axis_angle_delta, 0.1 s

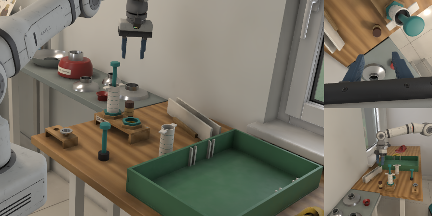R 830 120 249, 10 9 -99, -63 77 0, 52. Camera -458 -668 639, 83 42 -36, 48 -87 9

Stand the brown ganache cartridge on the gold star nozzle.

position: 0.8 0.2 -6.5; rotation: 0.05 -0.07 -1.00 8.0
